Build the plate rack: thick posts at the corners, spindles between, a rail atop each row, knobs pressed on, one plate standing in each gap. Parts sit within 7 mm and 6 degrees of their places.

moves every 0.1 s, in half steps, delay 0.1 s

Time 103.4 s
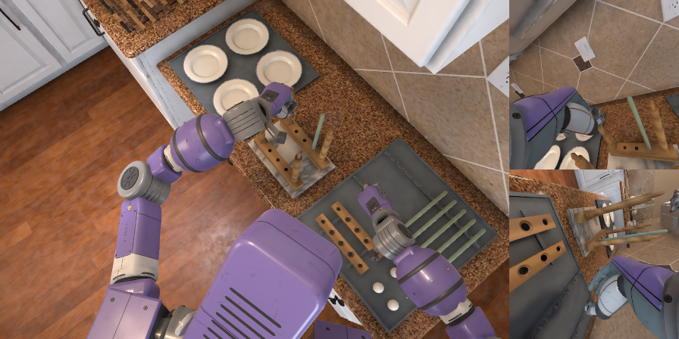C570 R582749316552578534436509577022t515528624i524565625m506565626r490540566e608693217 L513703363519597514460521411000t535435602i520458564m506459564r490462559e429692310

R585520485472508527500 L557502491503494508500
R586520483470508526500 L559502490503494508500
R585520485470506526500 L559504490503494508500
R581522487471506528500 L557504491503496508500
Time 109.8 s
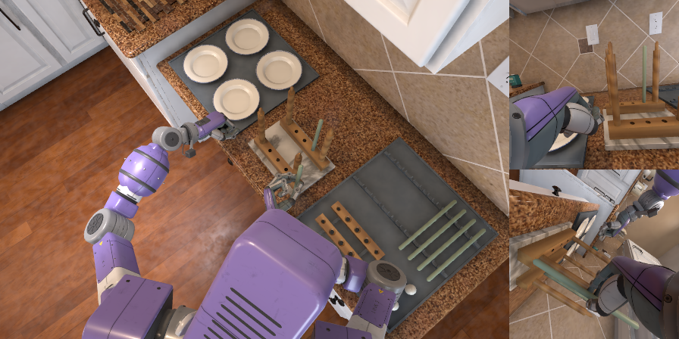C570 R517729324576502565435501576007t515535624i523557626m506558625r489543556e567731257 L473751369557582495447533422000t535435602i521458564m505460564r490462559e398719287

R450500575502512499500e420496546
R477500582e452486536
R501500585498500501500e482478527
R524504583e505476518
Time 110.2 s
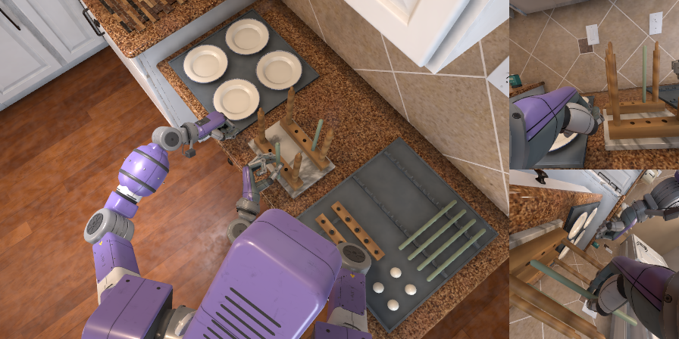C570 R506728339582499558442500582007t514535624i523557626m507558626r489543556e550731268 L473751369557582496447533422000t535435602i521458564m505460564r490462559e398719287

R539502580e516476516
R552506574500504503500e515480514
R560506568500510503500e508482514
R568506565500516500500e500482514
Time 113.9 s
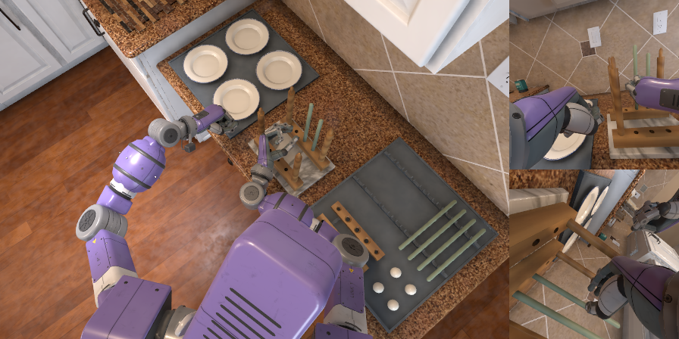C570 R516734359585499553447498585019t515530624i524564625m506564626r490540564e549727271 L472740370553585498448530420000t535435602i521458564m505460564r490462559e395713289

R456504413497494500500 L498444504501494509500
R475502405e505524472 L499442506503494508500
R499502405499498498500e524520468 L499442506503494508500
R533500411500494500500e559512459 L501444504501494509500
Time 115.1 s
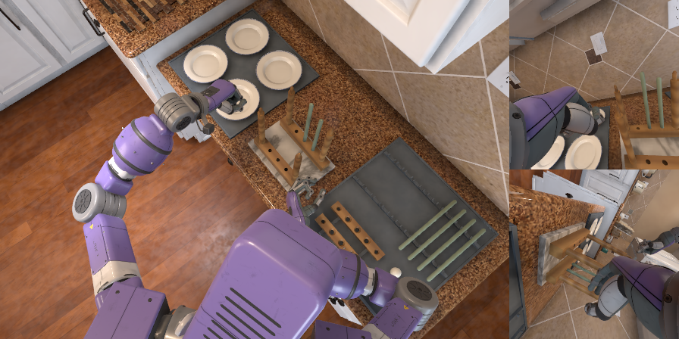C570 R537739321573523565433503574022t515528624i524565625m506566625r490540566e587723244 L481711371535593508454524415000t535435602i521458564m505460564r490462559e400699300

R598514500472508527500e562432449 L555484495501494509500
R596514491471506528500 L555482495501494509500
R596516484471506528500 L556484492502494510500
R596516476470506526500 L556480492504494509500
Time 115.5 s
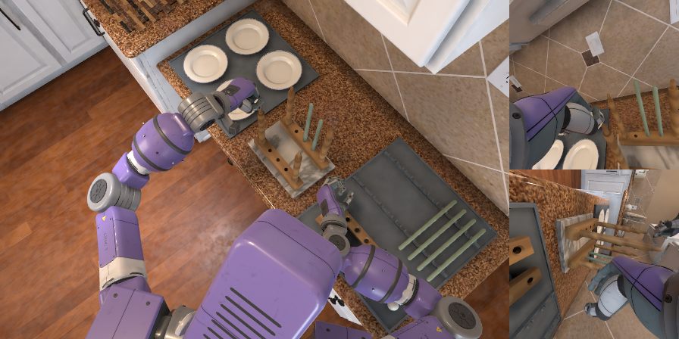C570 R557742321569549553436506577022t515528624i524565625m506566625r490540566e600709233 L493708370528595510456523413000t535435602i521458564m505460564r490462559e410696305

R596520474470506526500 L557484494503494508500e550476519
R595520472471508528500 L555486495501494509500
R594518473471508528500 L555488495501494509500
R596518474471506528500 L558494496501494509500
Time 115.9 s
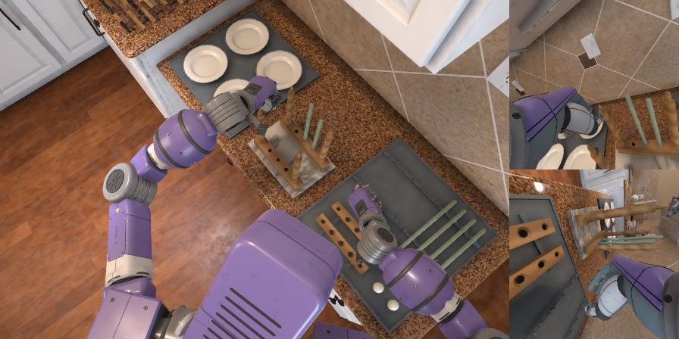C570 R577747315559571538439510578022t515528624i524565625m506566625r490540566e607694220 L504704369522597513459521411000t535435602i521458564m505460564r490462559e421692309

R598520473471506528500 L559496497503494508500
R594520473471508528500 L558500499504494509500
R596520474470508526500 L558504499502494510500
R595520475470506526500 L558504499501494509500
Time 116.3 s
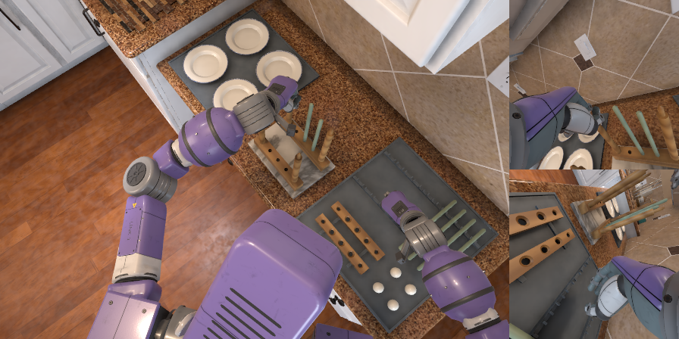C570 R597752308545587518440515579022t515528624i524565625m506566625r490540566e609686213 L516703368515598516461520410000t535435602i521458564m505460564r490462559e434688311

R592524474471506528500 L556504500503494508500
R588528479471506528500 L546502499502496506500
R578536489472506527500 L532502500501496504500
R557544501476506522500 L517502500
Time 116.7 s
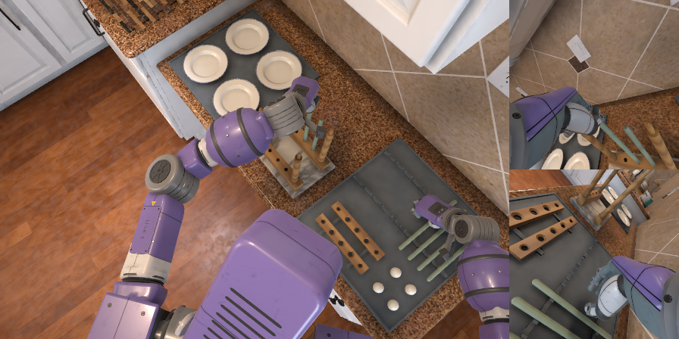C570 R616757303527596496440520578022t515528624i524565625m506566625r490540566e608688217 L527704368508598517464519409000t535435602i521458564m505460564r490462559e447685311

R536546509482504515500e483532570
R515528507489502508500
R505510504
hold
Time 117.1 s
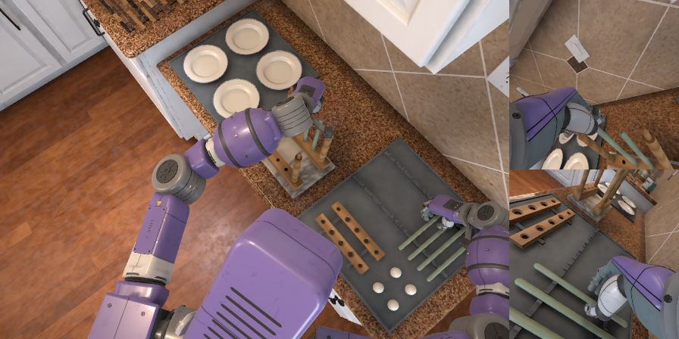C570 R624765303514598483440522577022t515528624i524565625m506566625r490540566e606695230 L529705368507598517465519408000t535435602i521458564m505460564r490462559e450685310

hold
hold
hold
R500502500 L497514500
R499506498 L496530498
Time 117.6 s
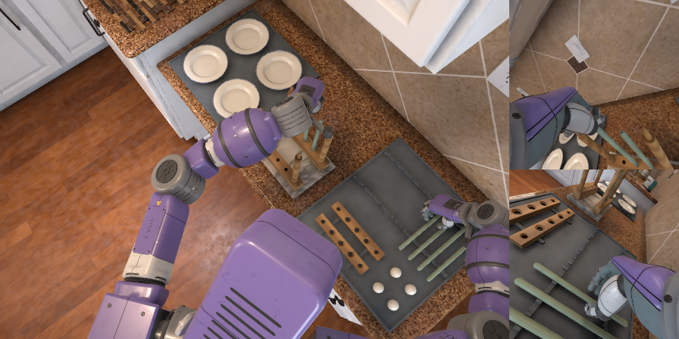C570 R624765303514597482440523577022t515528624i524565625m506566625r490540566e605695231 L529704368507598517465519408000t535435602i521458564m505460564r490462559e450685311

R499510498 L497544500501500502500e489522498
R500514500 L500550500e492520499
R500516500 L502554499
R500516500 L500554500
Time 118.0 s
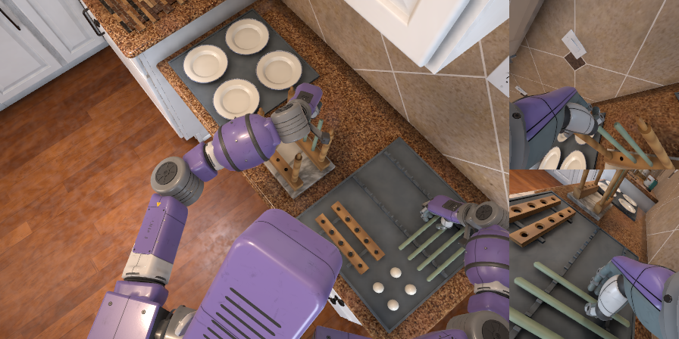C570 R624767303514597482440523577022t515528624i524565625m506566625r490540566e605695231 L529712368506598518464519409000t535435602i521458564m505460564r490462559e448689310

R500514500 L500558503i500501500
R498514501 L500556503
R500512503 L501544502
R501510502500502500500 L499542498
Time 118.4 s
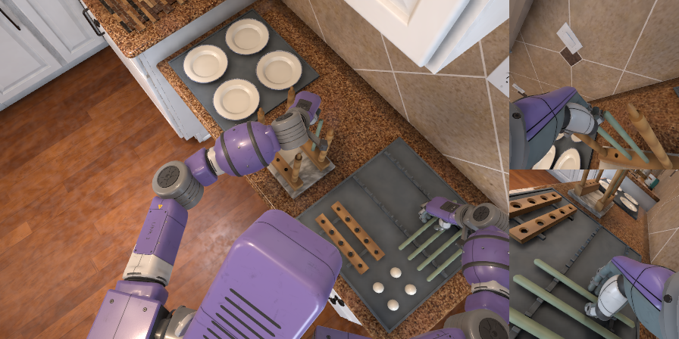C570 R624770303514597482440523577022t515528624i524565625m506566625r490540566e605697231 L529720368507598519464521409000t535435602i520458563m505460563r490462559e448694310

Lm500500502
L497542502i500501502
hold
Rt500504500i500495500m500496500 Lm501501503
hold
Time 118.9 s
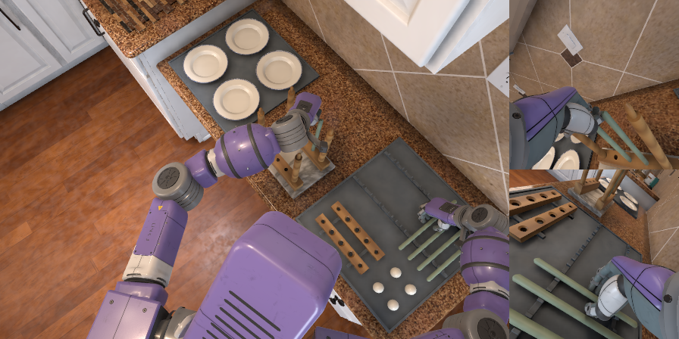C570 R624771302514597482441523577022t515528624i524565625m506566625r490540566e605697232 L530720368508598520464522409000t535435602i520458562m505459562r490462559e448694309

Rt500504500i500495500m500496500 Lm500501504
Rt500503501i500494500m500496501 Li500501502
Rt500503501i500494500m500496501
Rt500504500i500499499m500495500 Li500501502m500500503
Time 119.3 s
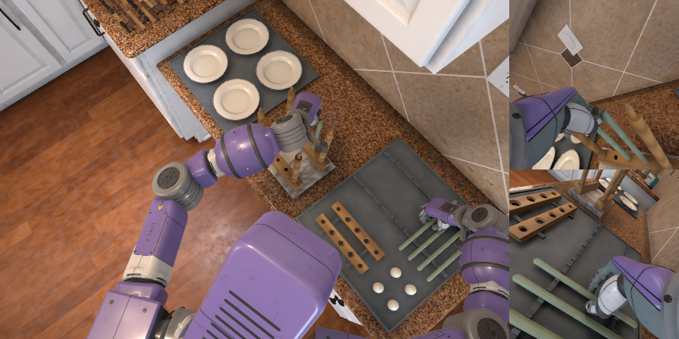C570 R624771302514597482441523577013t515532624i524560626m506561625r490540566e605697232 L530720368508598520464522409000t535435602i520458563m506460563r490462559e448694309

Rt500506499m500499499
R501502502500500500500t500503499i499499499m500498499
Rt501505498i499494499m500496498 Li500501503
Rt501508497i499491498m500493497r500500497 Lm500499503
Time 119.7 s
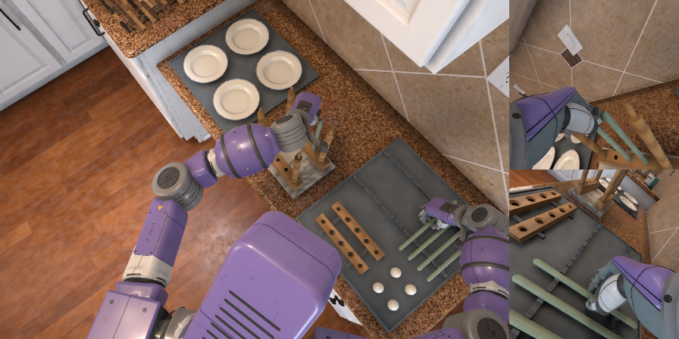C570 R624771302514597483441522577009t515535625i524560625m506560626r490540566e605697232 L530720368508598520464522409000t535435602i520458563m506460563r490462559e448694309

Rt501511497i499490498m499492497
R502502503r500500497 Li501501502m499499503
R502494503r500500497 L497532502
R502484503t501512496i498492497 L497514502
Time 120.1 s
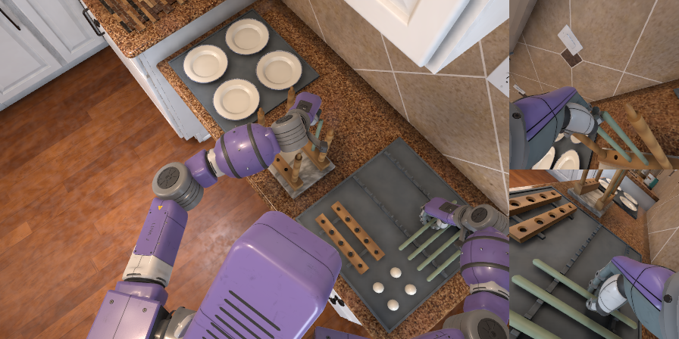C570 R624771303514597483441522577007t515535624i525558626m506558626r490540563e605697232 L530720368508598520464522409000t535435602i521458563m506460564r490462559e448694309

R497468502502498499500r500500497 L492484503
R483454507507498495500 L487450502497502500500i500501501e489468508
R463450509512498489500i498494498m500495498r500501497 L465426503498504494500m500501499
R436458513519496482500 L436436499498508490500i499499499m501501498
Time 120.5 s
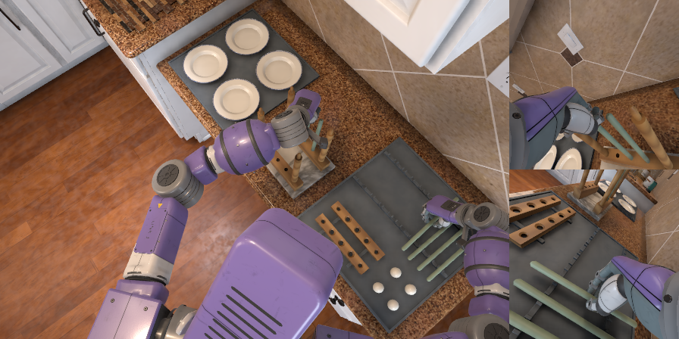C570 R623765303516598485440522577007t514535625i524556626m506557625r490540560e606694228 L528716368507598518464519409000t535435602i521459564m505459566r490462559e447691310

R417466517524494476500 L412456503497510485500
R409468520528494473500t502513496r500501498 L399474505496510483500
R409470520529494475500 L394490506494512485500
R409472520527494476500 L393508507494512485500e391522474
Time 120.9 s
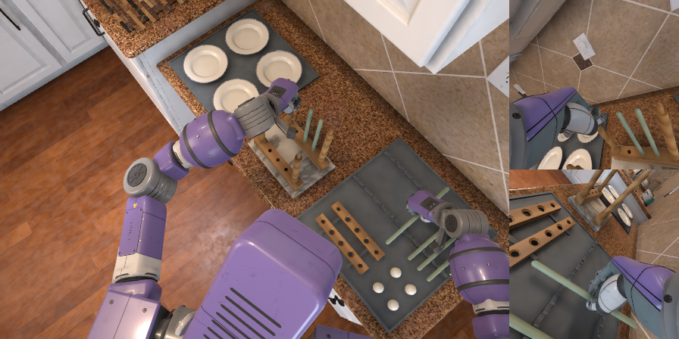C570 R608757307532595501441519579007t514535624i524557626m506557626r490541557e608689218 L512705369517597516460521411000t535435602i520458564m506460565r490462559e429691311

R409472520526494474500r500502499 L394522509496512483500e395524466
R412470521528494473500 L395528510496510483500e402526459
R412472521529494475500 L398536511496512483500e413526456
R415470521529494475500 L405540511496512483500
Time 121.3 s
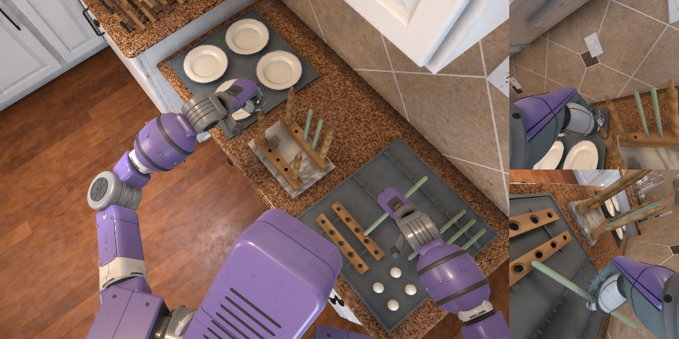C570 R590750312549585521441515579007t514535624i524557626m506557626r490543555e608689217 L490708370530595511456524414000t535435602i520458563m506460565r490462559e407696304

R415470521528494473500e490534541 L420552508496510483500
R415470521528494473500e484540553 L439566504496510483500
R417472522528494473500 L464582498496512483500
R417474522528494473500 L487596495496512483500
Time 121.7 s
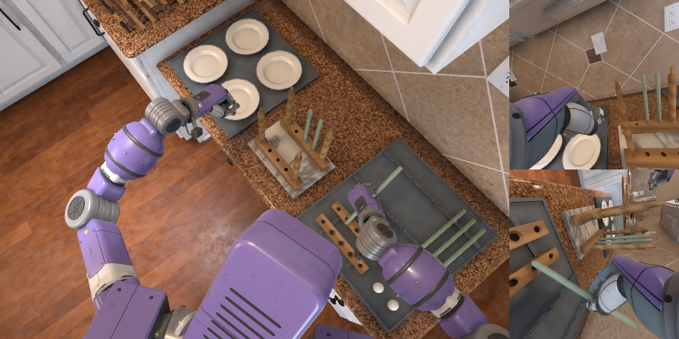C570 R572743317562568539440509579007t514535624i524557626m506557626r490544555e606696225 L473719371542591505451527417000t535435602i520458563m506460565r490462559e394702295

R415474518528494473500 L500604493496510483500
R414474514528494473500 L504610492497510485500
R411478506528494473500 L501598492496510488500
R410482500529496472500e441560561 L503576493498508490500
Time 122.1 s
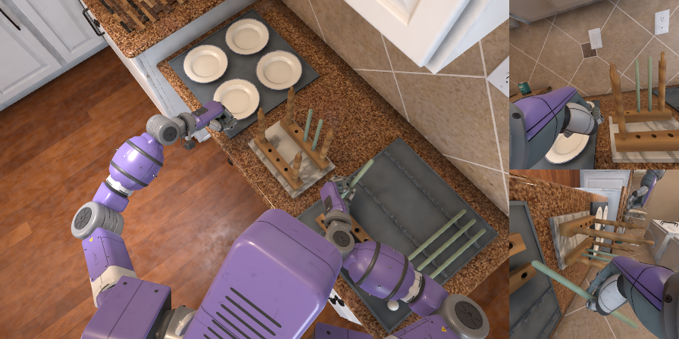C570 R554736322571546553438505578007t514535624i524557626m506557626r490544555e599708238 L472740370553585499448531420000t535435602i520458563m506460565r490462559e394713289

R412484496528496473500e435554558 L502544496500504493500
R408484494528494473500e430552554 L500522497
R411486499526494474500e428546551
R413488508523496477500e425538550
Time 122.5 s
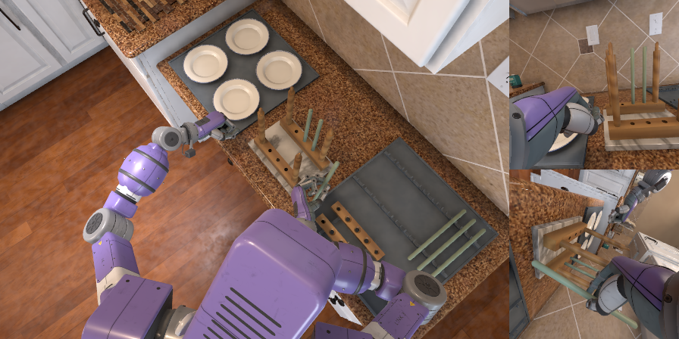C570 R535731321575520563436502576007t514535624i524557626m506557626r490544555e585720250 L473751369557582496447533422000t535435602i520458563m506460565r490462559e398719287

R415490528517496483500e424528551
R419494548512498489500e424516551
R426498565507496493500e428506551
R440500574e441496544
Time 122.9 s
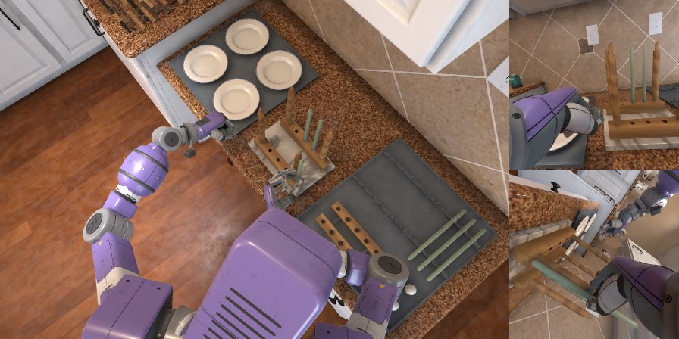C570 R517729327575501566434500575007t514535624i524557626m506557626r490544555e569727261 L473750369557582496447533422000t535435602i520458563m506460565r490462559e398719287

R455500583500492500500e460486538
R478500584498486501500e487478526
R502500587498482501500e513472518
R524502586498482501500e528468512
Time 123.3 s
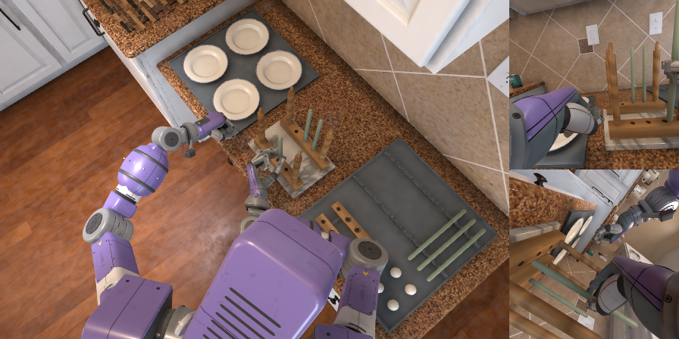C570 R507728343572499570430500572007t514535624i524557626m506557626r490544555e559725269 L473751369557582496447533422000t535435602i520458563m506460565r490462559e398719287

R537504584498486501500e526470509
R543504582500494503500e516474508
R545506581500502503500e500478514
R546510580498508501500 L500502500
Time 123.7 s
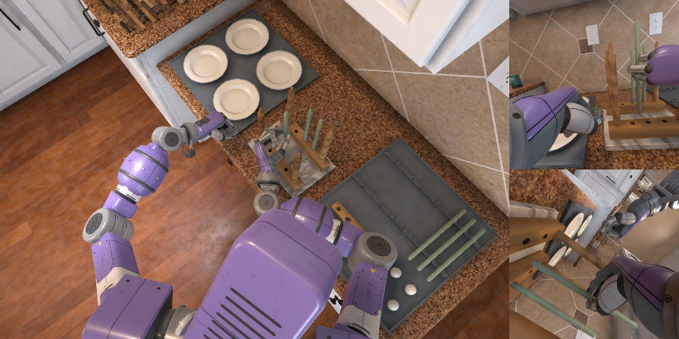C570 R513729361566499575425500566007t514535624i524557626m506557626r490544555e563719272 L473750369557582496447533422000t535435602i520458563m506460565r490462559e398719287

R544508569498510501500
R538506554498508501500
R524504534
R512500514500502500500
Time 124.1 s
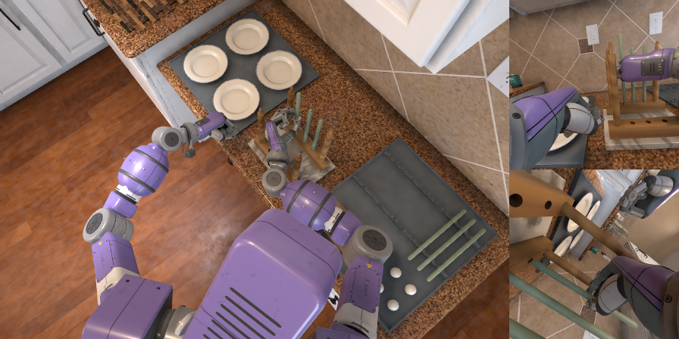C570 R521731376570499571429501570007t514535624i524557626m506557626r490544555e559716276 L473751369557582496447533422000t535435602i520458563m506460565r490462559e398719287

R502500503
hold
hold
R500504497502500503500
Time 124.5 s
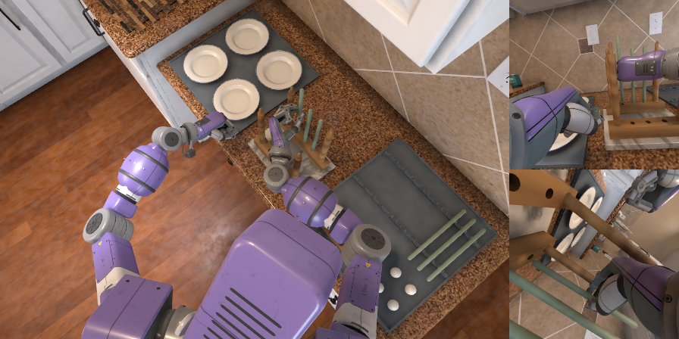C570 R522731377571499570430501571007t514535624i524557626m506557626r490544555e558716276 L473751369557582496447533422000t535435602i520458563m506460565r490462559e398719287

R498508497503500505500
R498512497
R499512498
R500514500
